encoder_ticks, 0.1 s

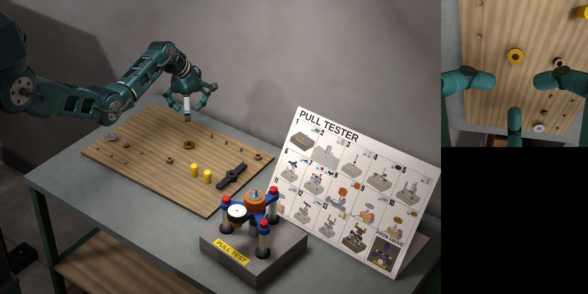R joints -5 47 56 -17 -66 -153, 680 25 136, 0 0 -100, -94 34 0, 48, tips 0 -32 137, 28 16 137, -28 16 136. Torso joints 798. Base. Camera -565 -1063 1271, 63 49 -61, 61 -79 -1
1989,2577,2687,1852,1295,305,48,0,-32,137,28,16,137,-28,16,136,798,0,0,2048

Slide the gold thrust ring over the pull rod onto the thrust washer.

1988,2578,2685,1851,1296,306,48,0,-32,137,28,16,136,-28,16,136,798,0,0,2048
